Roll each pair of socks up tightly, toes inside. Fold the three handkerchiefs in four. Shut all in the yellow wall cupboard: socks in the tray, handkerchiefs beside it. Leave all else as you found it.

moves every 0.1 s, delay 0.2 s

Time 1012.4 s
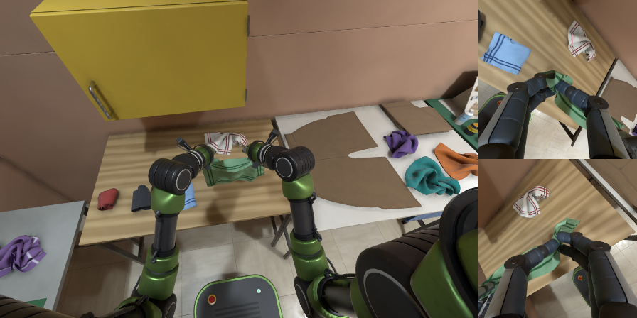C555 R514646356495585552589528463000t500493642i512508644m488509644e550658256 L470645352495585553574468559000t500505643i512494645m488494645e445657246 E491554

hold
hold
hold
hold
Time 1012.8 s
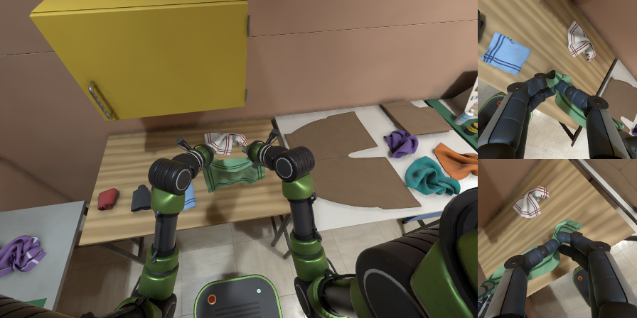C555 R514646356495585553589528463000t500493642i512508644m488509644e550658256 L470645352495585553574468559000t500505643i512494645m488494645e445657246 E491554

hold
hold
hold
hold
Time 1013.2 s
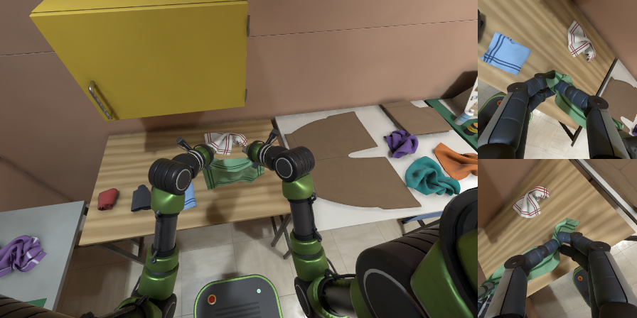C555 R514646356495585553589528463000t500493642i512508644m488509644e550658256 L470645352495585553574468559000t500505643i512494645m488494645e445657246 E491554

hold
hold
hold
hold
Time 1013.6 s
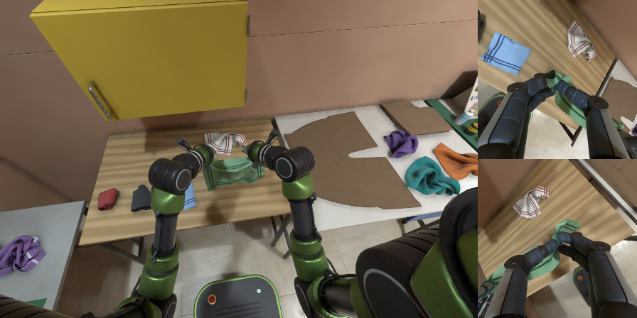C555 R514646356495585553589528463000t500493642i512508644m488509644e550658256 L470645352495585553574468559000t500505643i512494645m488494645e445657246 E491554

hold
hold
hold
hold
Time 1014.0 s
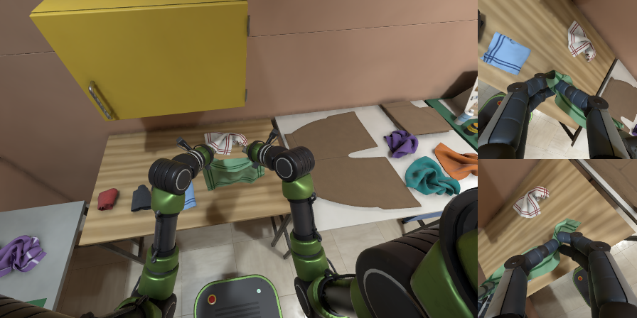C555 R514646356495585553589528463000t500493642i512508644m488509644e550658256 L470645352495585553574468559000t500505643i512494645m488494645e445657246 E491554

R501502491498500500500 L500503491498500500500
R502506484496500499500 L501506484496500499500
R502509478494499499500 L501509478494501499500
R503510477493499499500 L501510477493501499500
R503510478492499499500 L501511478492501500500
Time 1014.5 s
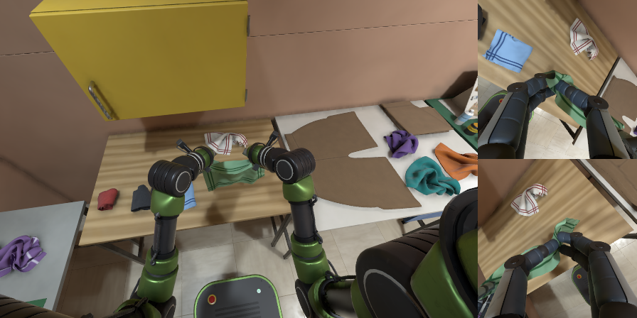C555 R515647353495586550589527463000t500493642i512508644m488509644e551658254 L470646349495586551574469560000t500505643i512494645m488494645e444657245 E491554

R503512481491499499500 L501512480491500500500
R502513484491499499500 L501512483491500500500
R502513486491499498500 L500512486490500499500
R502513489490499498500 L500513489490501499500
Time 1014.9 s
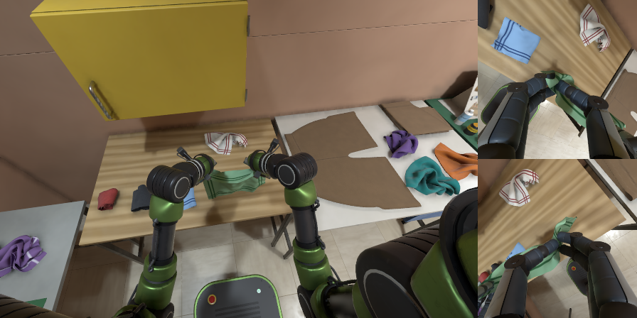C555 R515651347496590542590522462000t500493642i512508644m488509644e552658251 L470650342496590543574474562000t500505643i512494645m488494645e444658242 E491554

R501513493491499498500 L499513493491501499500
R501513500494499499500 L499513499494501500500
R500513506497498499500 L499514506497502501500
R499513513500498500500 L498513513500502501500
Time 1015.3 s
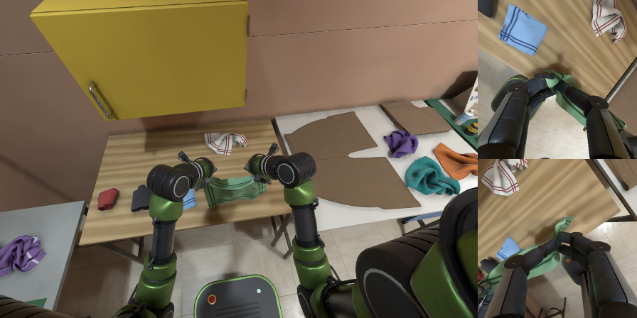C555 R516655343497594533590517460000t500493642i512508644m488509644e552658252 L470655339497594533574480564000t500505643i512494645m488494645e444658242 E491554

R498513519501498500500 L498513519501502501500
R498514525502499500500 L497513525502502501500
R498514528502499500500 L497514528502502501500
R498514529502499499500 L496514529502502501500
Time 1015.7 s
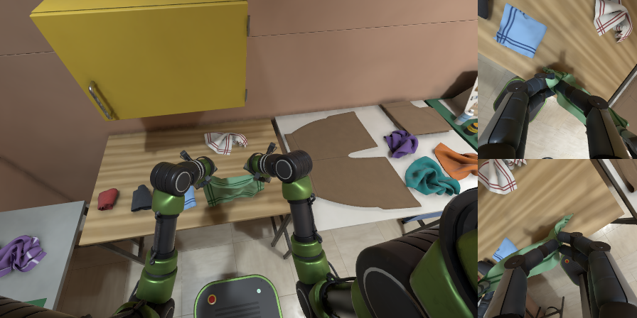C555 R516660348497595532591516462000t500493642i512508644m488509644e551658254 L470659344497595532576482562000t500505643i512494645m488494645e444658244 E491554

R498514528502498499500 L497515528502503501500
R498515525503498500500 L497515526
R498516524 L497516524503502501500
R498516523503499500500 L498516522503502501500
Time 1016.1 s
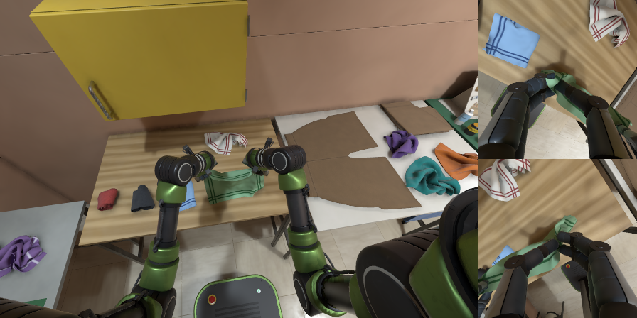C555 R515665357497594533592516464000t500493642i512508644m488509644e550658259 L469664353496594534578481560000t500505643i512494645m488494645e444657249 E491554

R498516523 L497516522503502501500
R498517522503499500500 L497517522503502501500
R498517522503499500500 L497517523503502501500
R498517522503499500500 L498517523503502501500
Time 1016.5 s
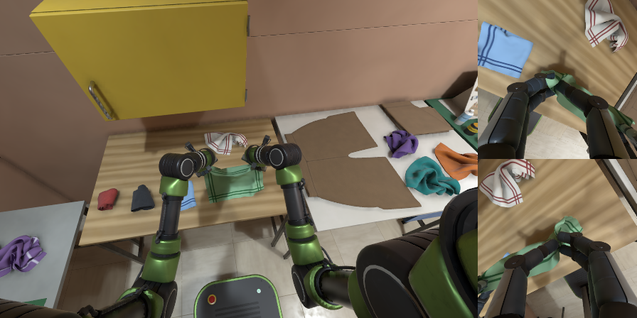C555 R514671366497593536592517465000t500493642i512508644m488509644e549657262 L468670361496593536579481558000t500505643i512494645m488494645e445656252 E491554

R498517522503499500500 L498516522502502501500
R498517522503499500500 L498517521502502501500
R497516522 L498516521502502501500
R497516521503499500500 L497517521503502501500
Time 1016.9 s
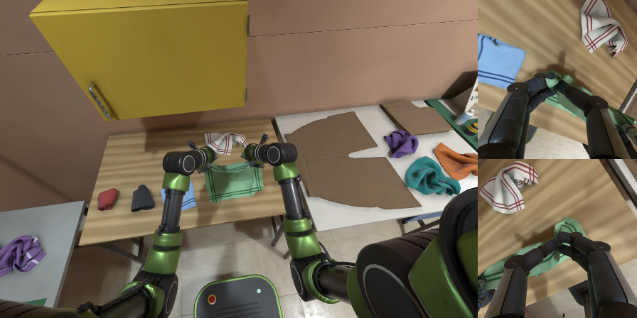C555 R514677373496592538593518467000t500493642i512508644m488509644e549657266 L467676369496592538581480555000t500505643i512494645m488494645e445656256 E491554

R498516520 L498516521
R498516520503499499500 L498515520503502500500
R498515520 L498515520
R498515519503499500500 L498515519503501501500
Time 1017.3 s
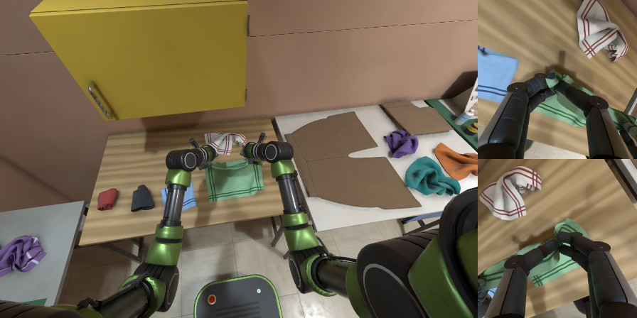C554 R513683383496591541593518469000t500493642i512508644m488509644e548657272 L467682378496591541582480553000t500505643i512494645m488494645e445655262 E491554

R498514519 L498515519
R499514518502499500500 L498514518502501501500
R499513518502499500500 L498513518502501500500
R498513517502499499500 L498513517502501500500
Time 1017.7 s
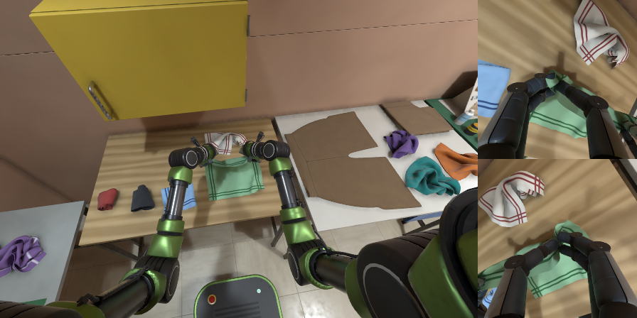C554 R512688389496590543594519470000t500493642i512508644m488509644e548656276 L466687385496590543583479552000t500505643i512494645m488494645e445654266 E491554

R498513516502499500500 L498513516502501500500
R498511515502499500500 L498511515502501501500
R499511514502499500500 L498511514
R499510513 L499510513502500501500
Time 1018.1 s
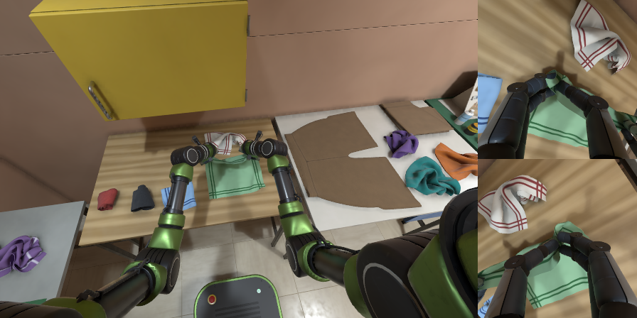C554 R512693395496589545594519471000t500493642i512508644m488509644e547655280 L465692391496589545584478550000t500505643i512494645m488494645e445652271 E491554

R499509511502500500500 L499509511502500500500
R499506507 L499506507
R499502503501500500500
hold
